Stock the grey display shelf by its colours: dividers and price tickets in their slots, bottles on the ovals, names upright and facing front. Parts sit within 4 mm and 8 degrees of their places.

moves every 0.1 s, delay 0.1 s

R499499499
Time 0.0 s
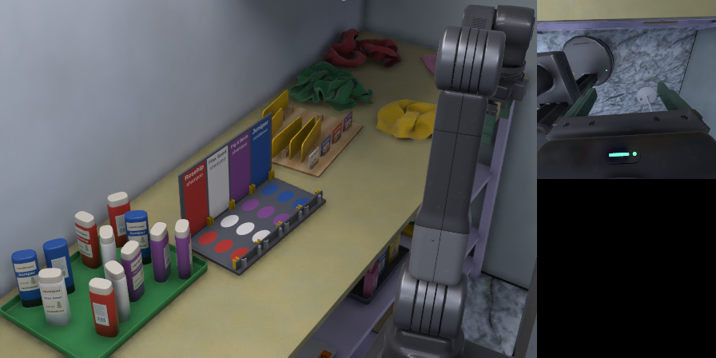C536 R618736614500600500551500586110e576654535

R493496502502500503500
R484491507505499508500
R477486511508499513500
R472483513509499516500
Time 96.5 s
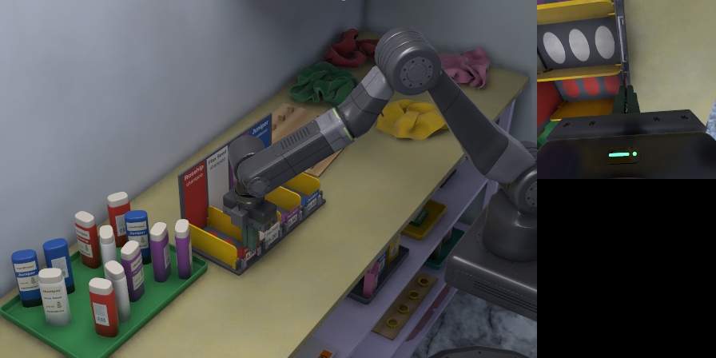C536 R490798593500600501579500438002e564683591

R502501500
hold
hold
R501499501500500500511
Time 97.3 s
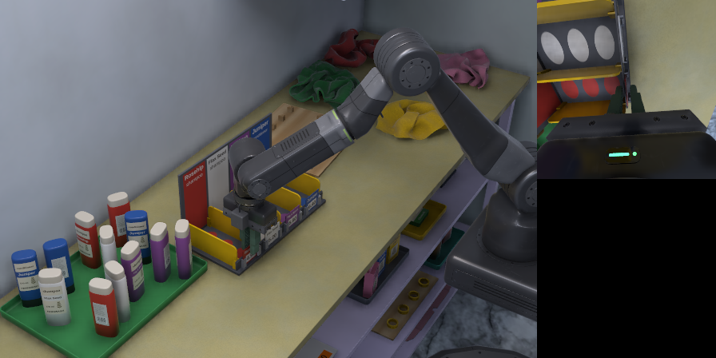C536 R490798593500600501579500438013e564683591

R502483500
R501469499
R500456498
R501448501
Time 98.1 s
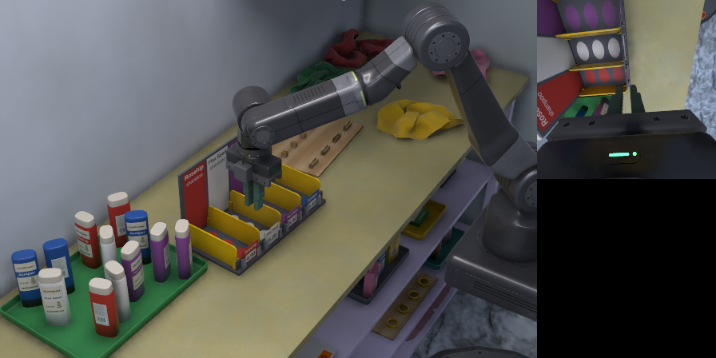C536 R494768599500600500579501438013e578671596

R511506516
R506510508
R503506503
hold
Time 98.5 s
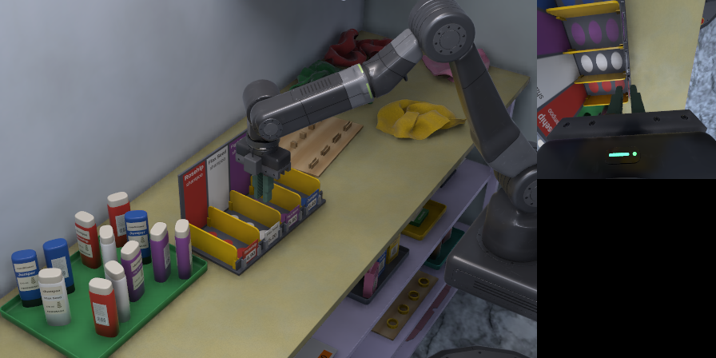C536 R497771603500600500579500438013e579670598

hold
B500501500
B500507501
B500517502
B499530502
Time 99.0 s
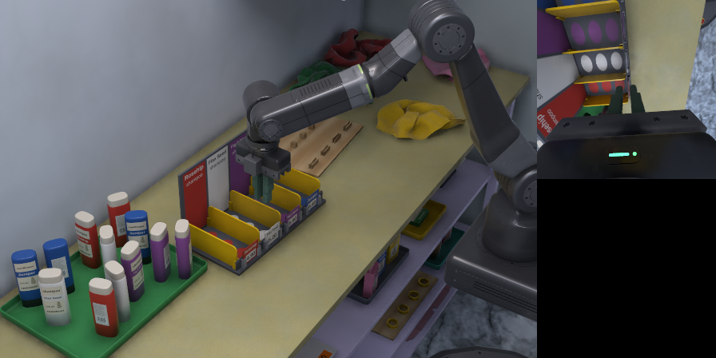C536 R496771602500600500579500438013e577670595

B498541503
B498550504
B498556505
B498561506
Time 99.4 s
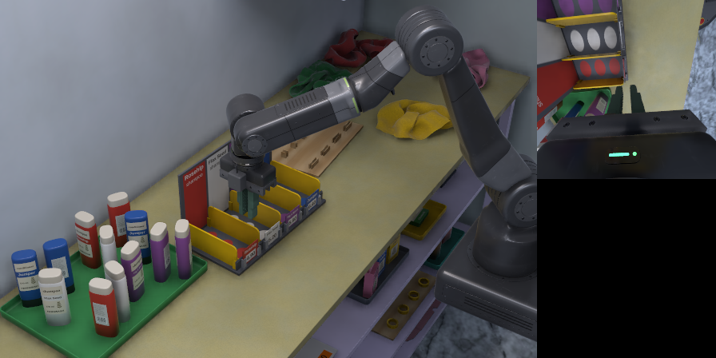C536 R486771584500600500579500439013e566670577

B498563506
B498563505
B498560505
B499555505
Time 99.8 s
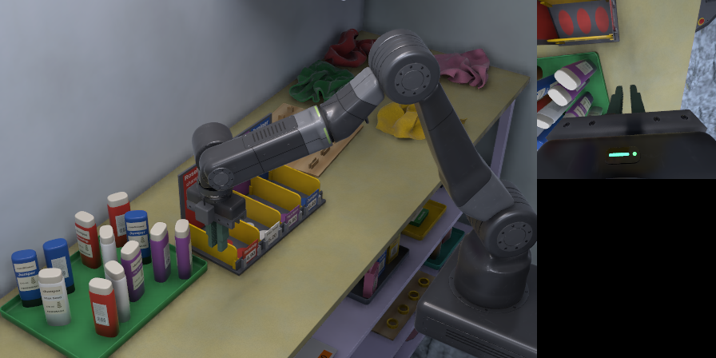C536 R471771557500600501580500441013e552670552

B499547504
B499537503
B499526503
B500515502
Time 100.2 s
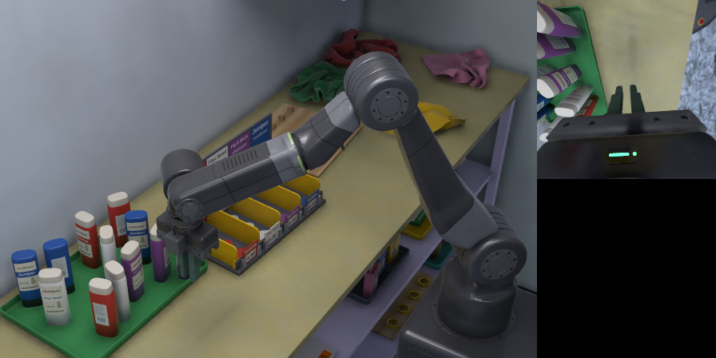C536 R461771539500600501581500442013e543670537

B500508500
B500512498
B501526496
B502541495
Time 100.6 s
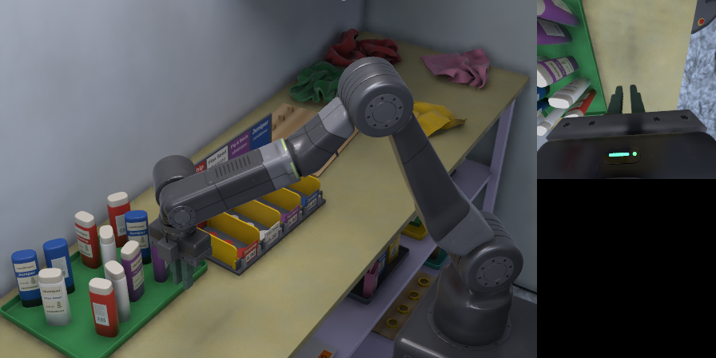C536 R458771535500600500581500441013e539670531

B503552494
B503557493
R501499500 B503557492
B503552493
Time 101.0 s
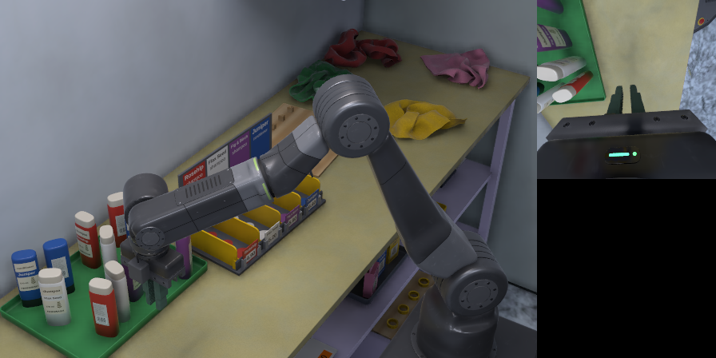C536 R444771519500600501580500440013e525670513

B502543495
B501531496
B501517498
hold
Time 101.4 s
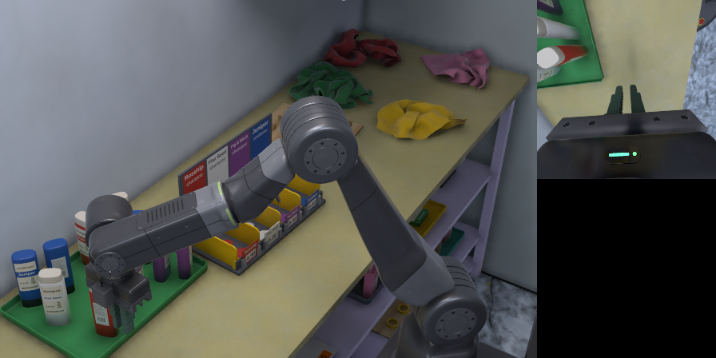C536 R434771507500600501579500439013e516670503

hold
hold
hold
hold
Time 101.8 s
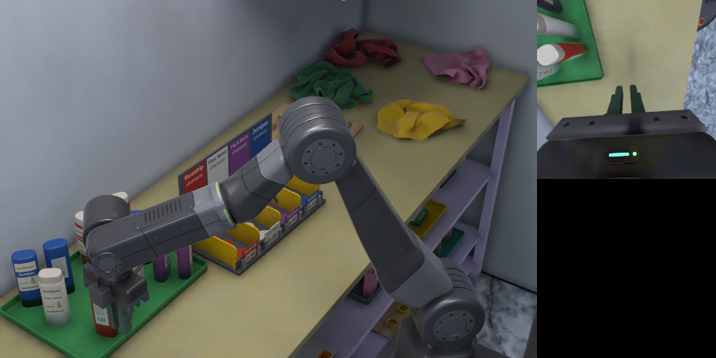C536 R434771508500600500579500439013e516670503

hold
hold
R502496509501503500540
R503492520501507499540
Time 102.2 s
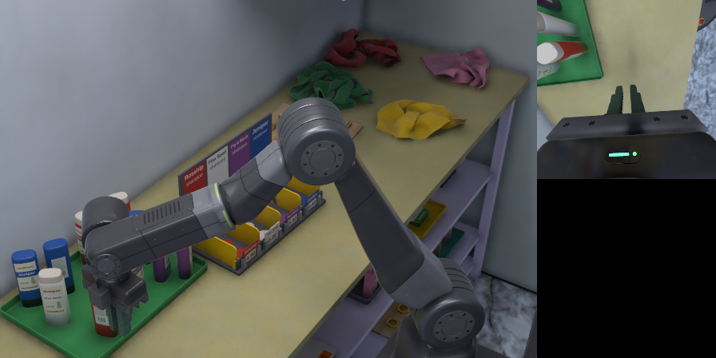C536 R434771509500600501578501437013e516670503

R505488532502511498540
R506486541503514497540
R506485546503516497540
R506486548503517497525
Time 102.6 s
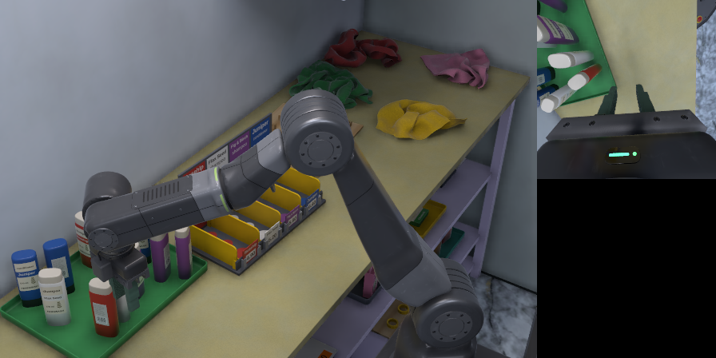C536 R436765525504600504564500423053e517669510

R507486548503517496500
R507487548502517496500
R506488549502517496500
R507489549502517496500
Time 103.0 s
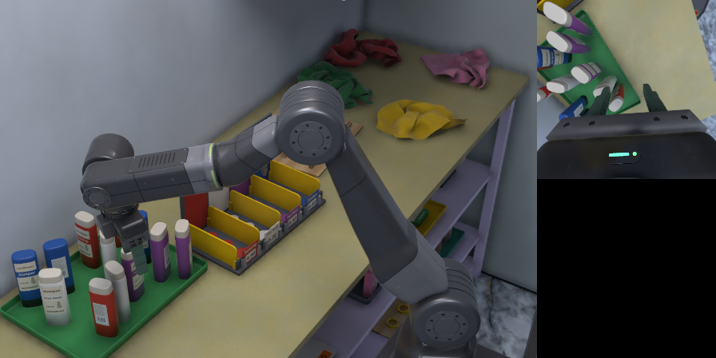C536 R438760547512599505541500409059e514671518

R507491548502517496500
R508494548502516496500
R508500548501516495500
R509506546501517495500
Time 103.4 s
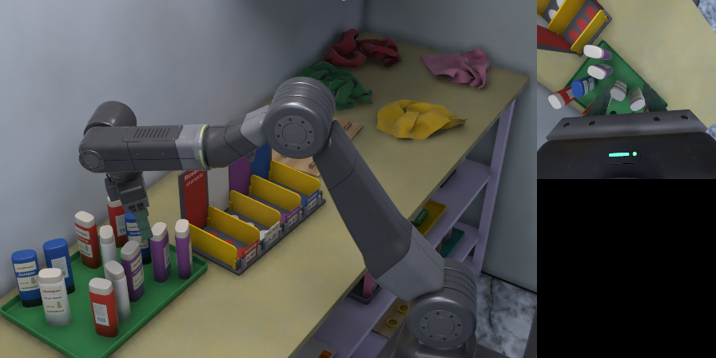C536 R441758568519598503517500401059e510675529

R509515541501516496500
R508521533501514497500
R505520520500511497500
R503516508500507498500
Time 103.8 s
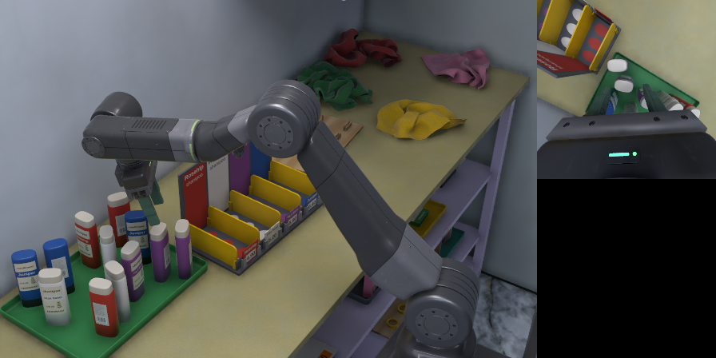C536 R443766583525597498495500400059e505682538

R502509501
hold
hold
R501499499500500500500
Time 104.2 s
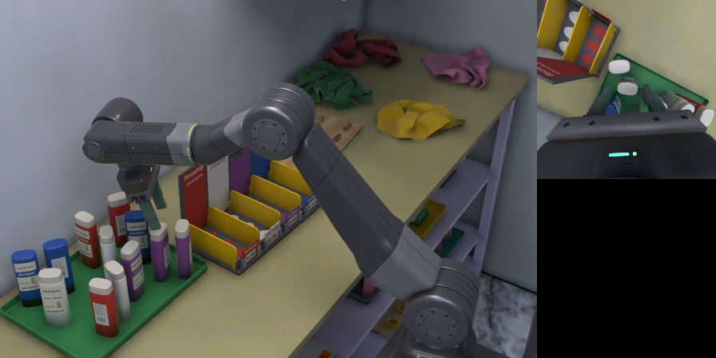C536 R444768583526597498492500400059e504683538

R501500500
R500508500500501500500
R499516499500502500500
R499519499
R500517499
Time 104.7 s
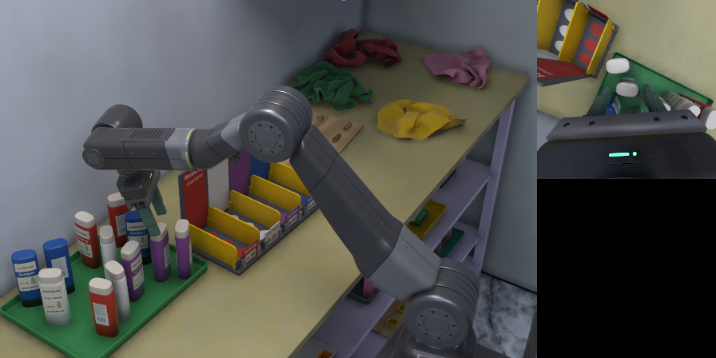C536 R443774583526596497491500400059e502685539

R501512500
R501506500
hold
hold
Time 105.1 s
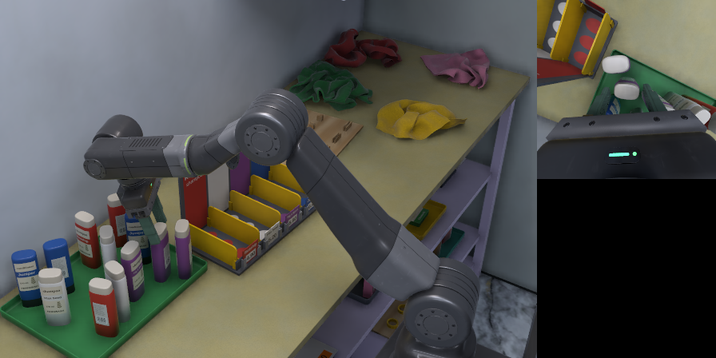C536 R443778583526596497491500400059e501687540

R501499500500500500480
hold
hold
hold
hold
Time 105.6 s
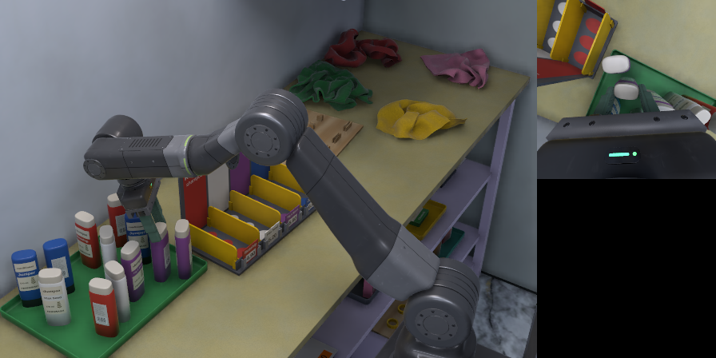C536 R443778583526596497491500400042e501687540

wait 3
R501488499
R501477499
R501469500500496501500
R501466501500490500500
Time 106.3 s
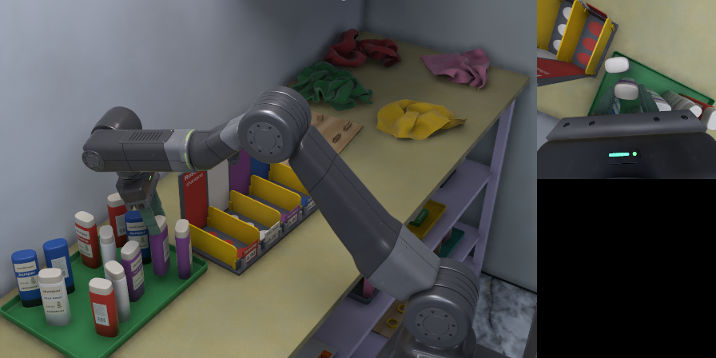C536 R443770583526597498493500400042e503684539

R501466501500486500500
R501468501500483500500
R501468501500481500500
R501468502500481500500
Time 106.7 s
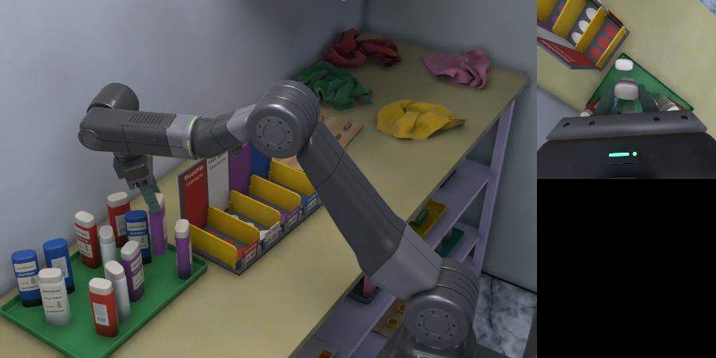C536 R443755583526597504518500402042e507680536

R502469503500481500500
R505469504500481500500
R507470505500481500500
R509470506500482500500
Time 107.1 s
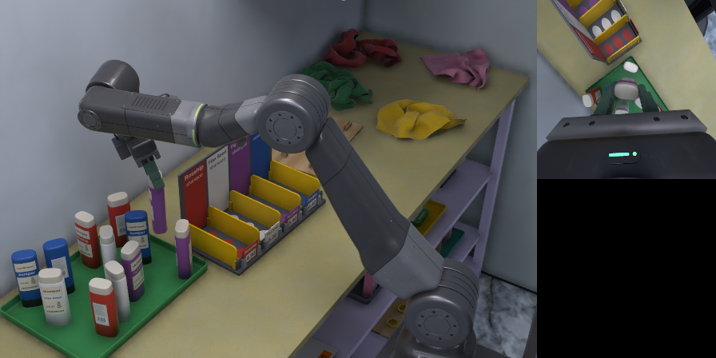C536 R444742585523597512546500411042e511676534

R512473509500482500500
R516476512500481501500
R520481514500481500500
R523485516501482500500
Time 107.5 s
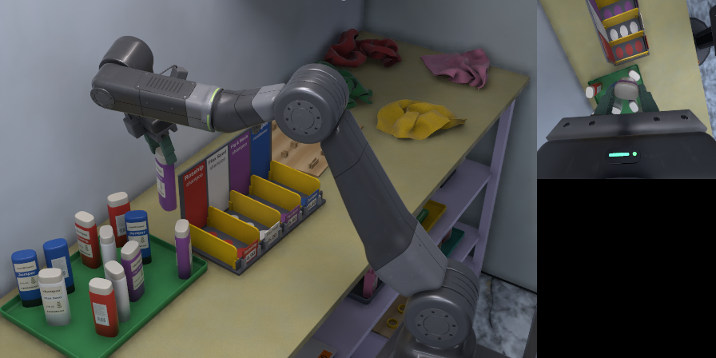C536 R451732590519597518569500428042e519670533

R524491517501482500500
R525494518500481500500
R524497518500481500500
R524499518500481500500
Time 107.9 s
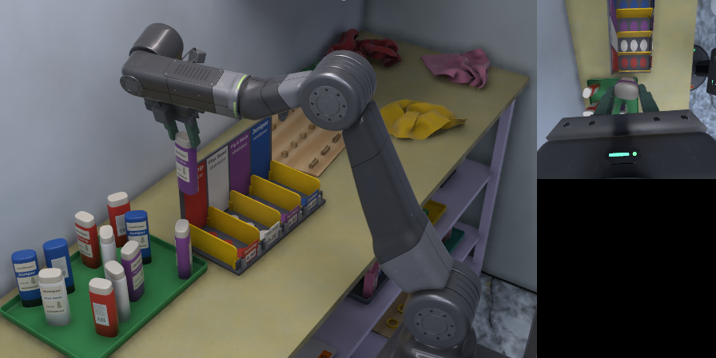C536 R461730598513597523587500450042e529664533

R525500518500481500500
R525500518500482500500
R524502518500482500500
R522505518500481500500
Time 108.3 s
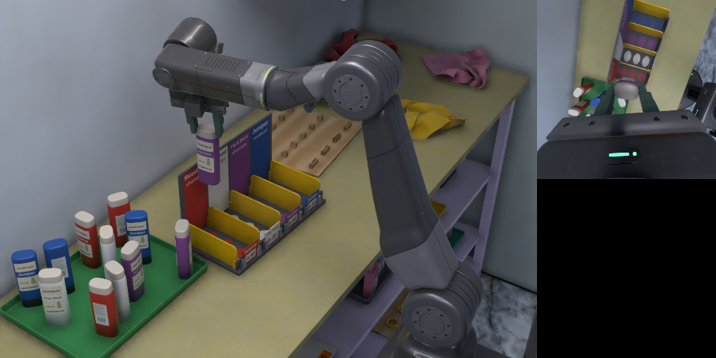C536 R471731606506597525597500477042e538661533

R522506518500481500500
R522508518500481499500
R521510518500481500500
R519511519500482500500
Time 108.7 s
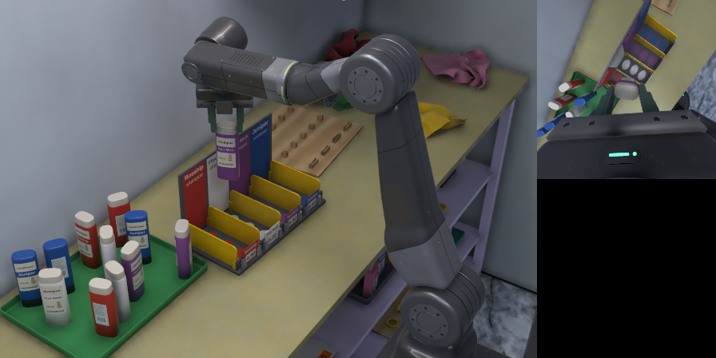C536 R480735615498597525600500507042e544659535

R517512520501482500500
R515514520501481500500
R513515521500481500500
R510516521500481500500
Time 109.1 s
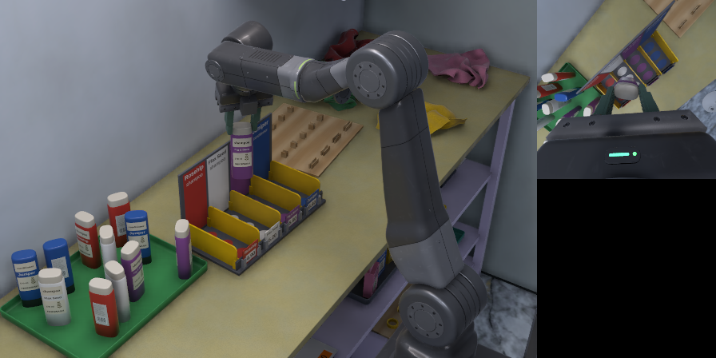C536 R487741624491597524594500535042e546660539

R507516522500481500500
R505516522500481500500
R503518521501481500500
R502519520501482500500
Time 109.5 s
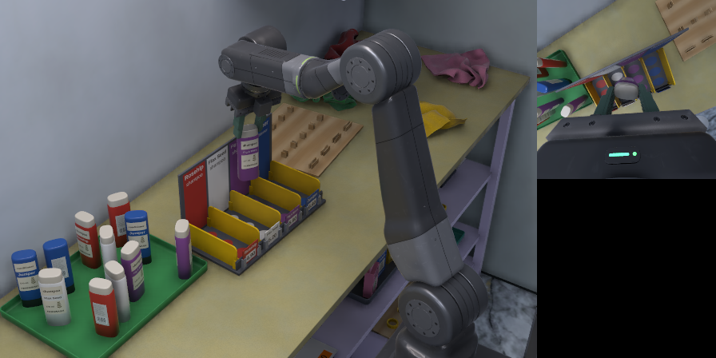C536 R489750634484597521580500560042e543663547

R502521518500482500500
R502523516500481500500
R502525511500481500500
R501526507501482500500
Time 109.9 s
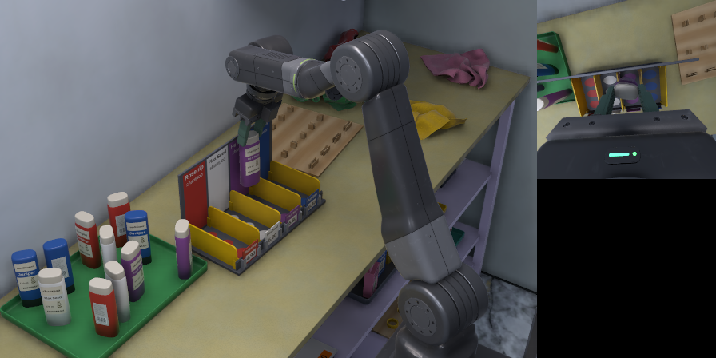C536 R489760642479597515560501580042e541668556

R500523504501484500500
R500518500500488500500
R500509499500493500500
hold
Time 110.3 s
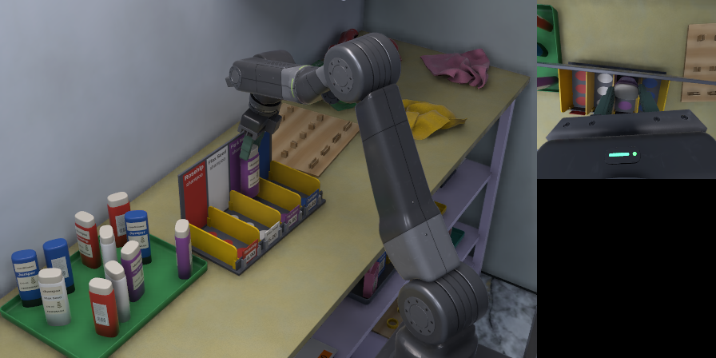C536 R489769643476597511544500590042e539671561

hold
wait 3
R500498498
hold
R500499498
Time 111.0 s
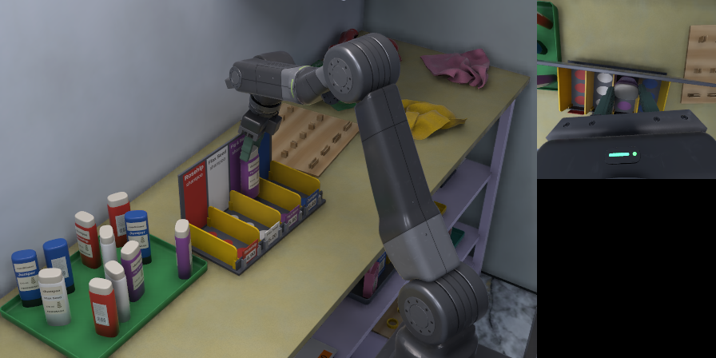C536 R489769643477597511544500590042e539671561

hold
hold
R501505499
R501512499
R500514499
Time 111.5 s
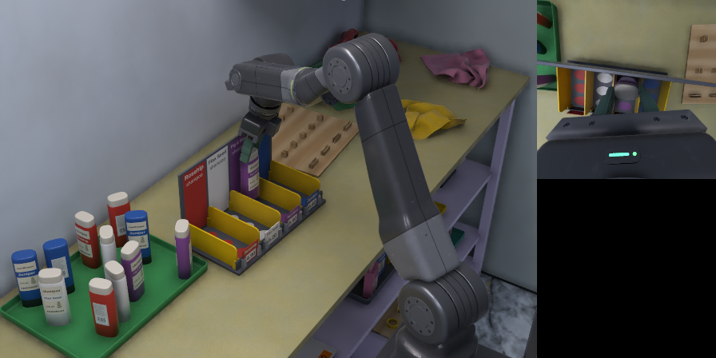C536 R489772643477597511544500590042e538672562

R500513499
R501509499
R501504499500500500512
hold
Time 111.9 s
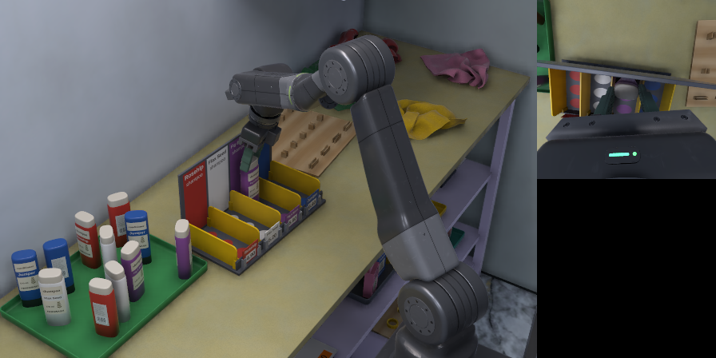C536 R489776643476597511544500590042e537673563

R500501499
hold
R500500499
hold
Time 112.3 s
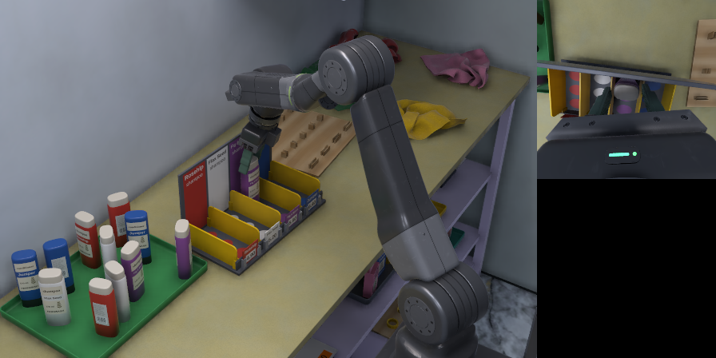C536 R489777643477597511544500590054e537673563

hold
hold
hold
hold
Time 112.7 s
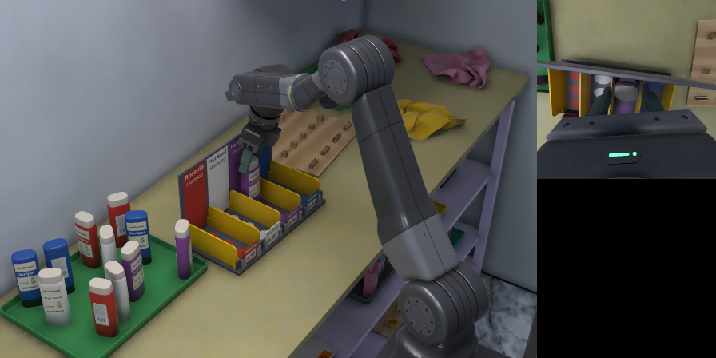C536 R489776643477597511544500590054e537673563

hold
R501490499
R499479497500502500508
R494470490500507500500
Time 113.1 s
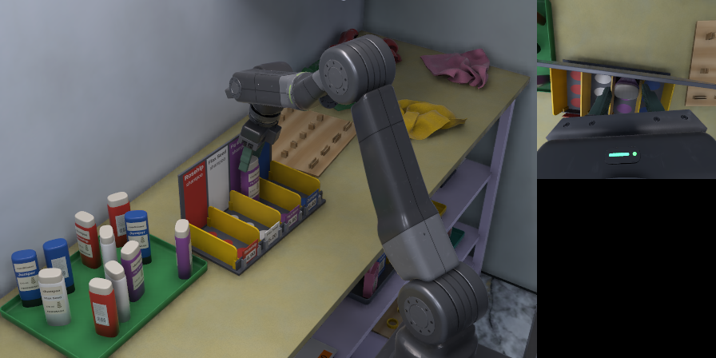C536 R489772643477597511545500589054e538672562

R488467481500512500500
R480470471500515500500
R475477464500516500500
R471482463500517500500
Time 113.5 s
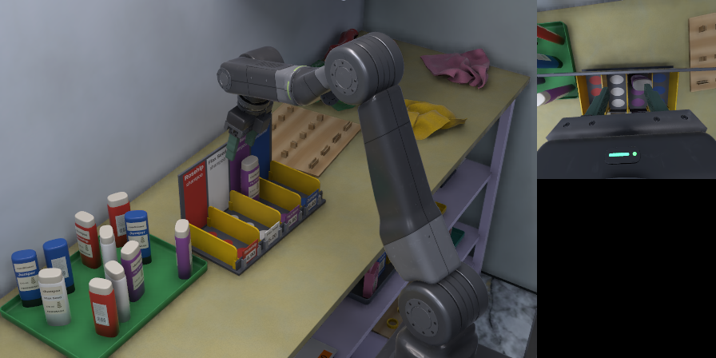C536 R481760631480597516563500578062e538666550

R468485464500517500500
R465488465500517500500
R464491467500517500500
R462492469500516500500
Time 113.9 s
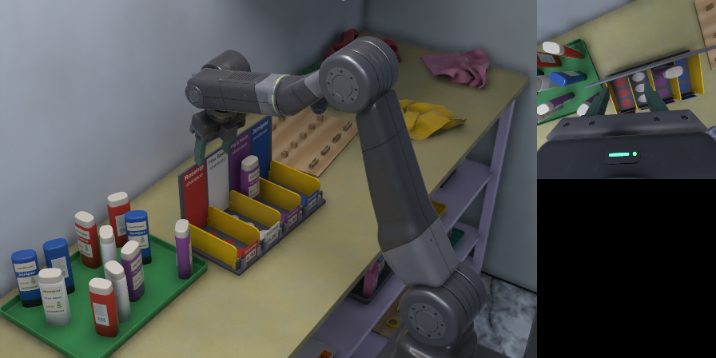C536 R465754616485597521581500559062e534665541

R460494470500516500500
R460498471500517500500
R459502473500517501500
R459509476500516501500
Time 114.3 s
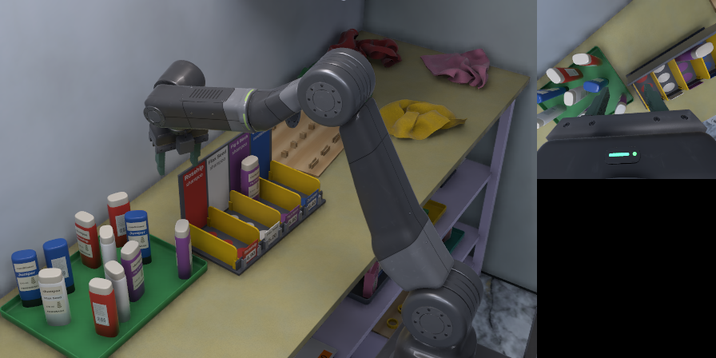C536 R447754604491597524593500537062e523669537

R461516479500516500500
R466523483500516500500
R472527487500514501500
R482523492500509501500
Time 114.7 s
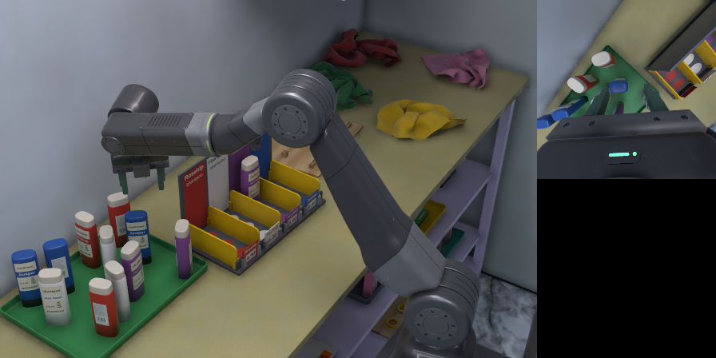C536 R431763596497597526599499514062e509678536

R492517496
R499508498
hold
R501499500
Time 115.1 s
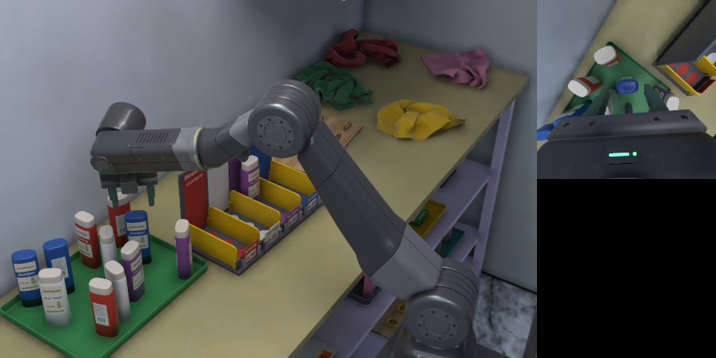C536 R429768595497597526599500511062e506680536

hold
hold
hold
R502499501
hold
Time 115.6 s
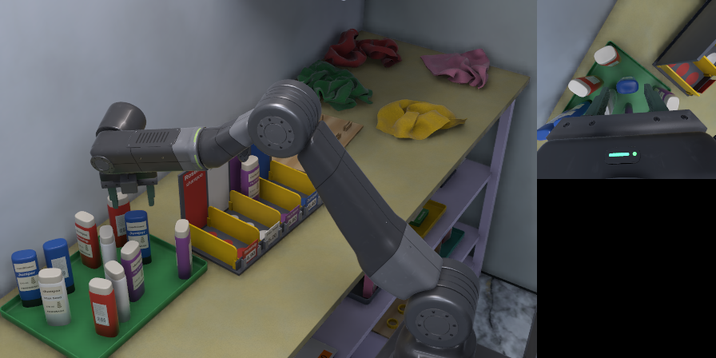C536 R429768595497597526599500511062e506681536

R502500501
hold
hold
hold
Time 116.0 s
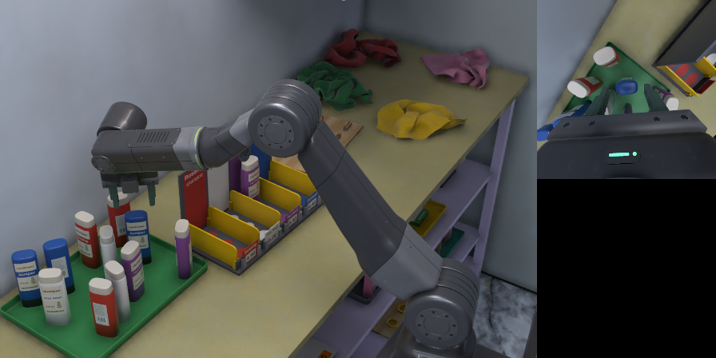C536 R429768595497597526599500511062e506681536

R501508499
R501518499500499500500
R501523500
R501521500
R501514500
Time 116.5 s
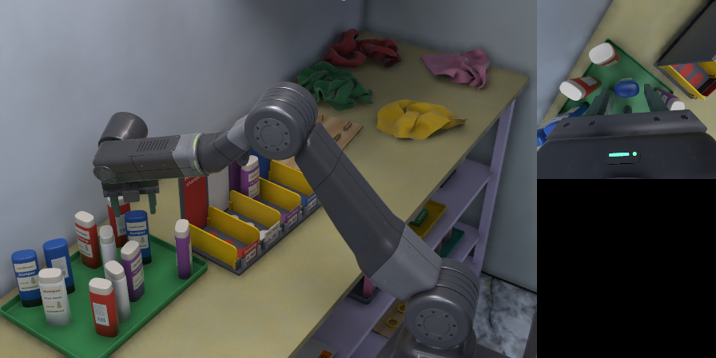C536 R429776595497597526599500512062e504683537

R501506499
R502501499
hold
hold
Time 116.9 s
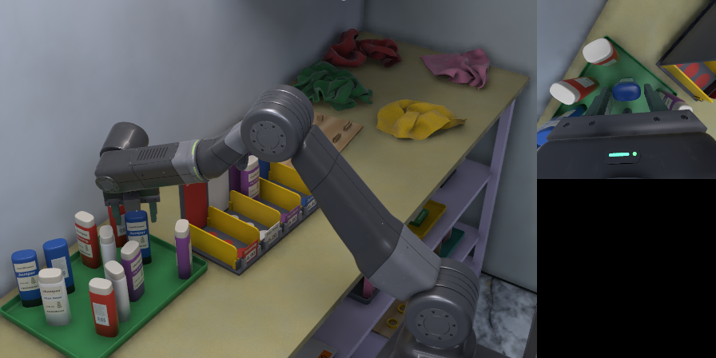C536 R429779595497597526599500512062e503684537

R501499500500500500480
hold
hold
hold
hold
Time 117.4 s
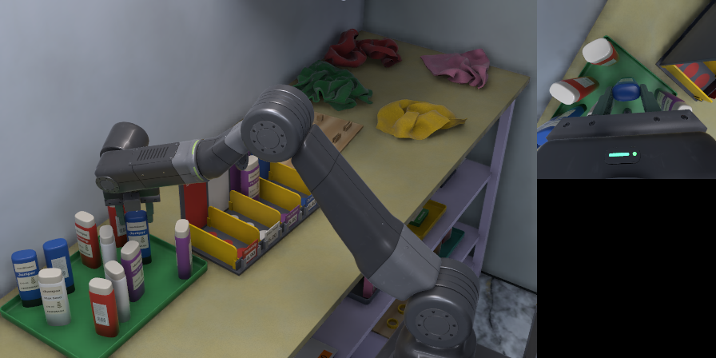C536 R429779595497597526599500512047e503684537

hold
R501499500500500500496
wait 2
R501489500
R501477500
R502463500500498501500
R502453500500496501500
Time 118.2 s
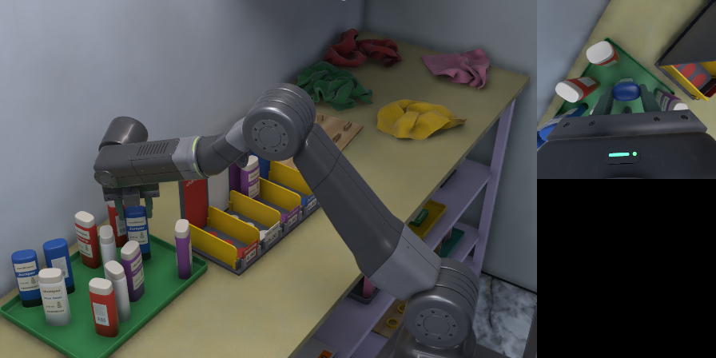C536 R429773595497597526599499513046e506681537

R507448500500495500500
R513449501500493500500
R523453502500491500500
R533459503500491500500
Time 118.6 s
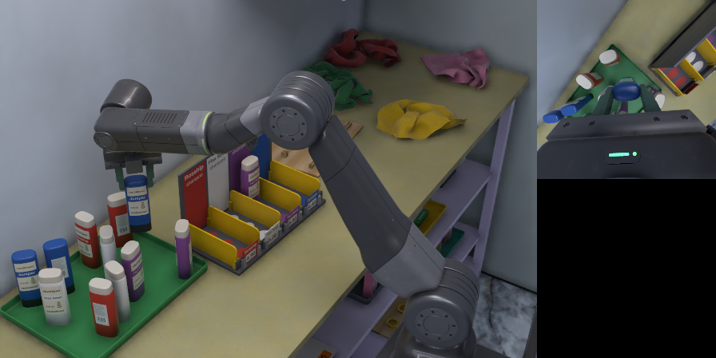C536 R433751596494597525598500522046e516672534

R542470504500492500500
R548480506500492500500
R549486511500492500500
R549489518500492499500
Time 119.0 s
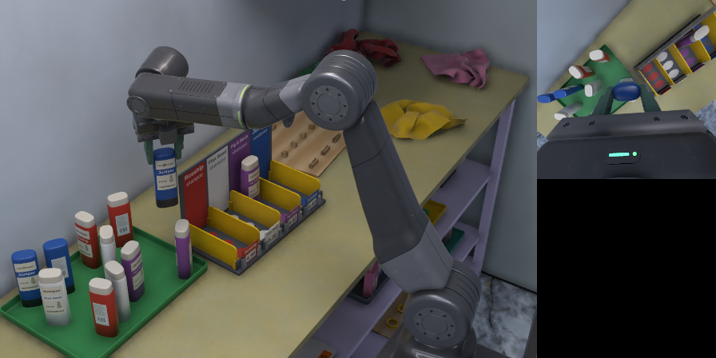C536 R452739598490597524594500535046e534662532

R546491525500492499500
R543492529500491500500
R540494533500491500500
R537494537500492500500
